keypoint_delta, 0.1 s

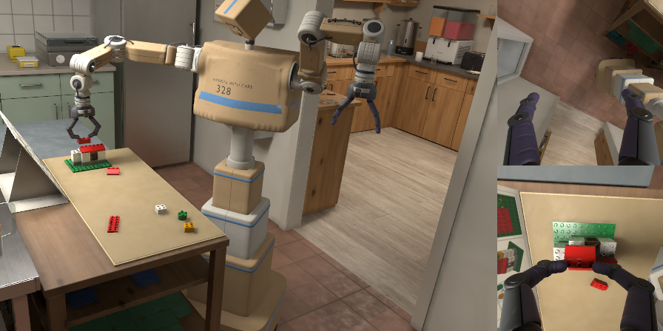R -615 709 1840, 0 100 0, 82 0 57, 35, tips 0 -26 130, 0 25 130. L 396 448 1496, 0 100 0, -93 0 36, 126, tips 0 75 146, 0 -74 147. Base. Camera 831, 3 38 92, 100 -9 0

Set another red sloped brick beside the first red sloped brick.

R499502501514500509490499492t500507497i500488495 L500500500 B500500500
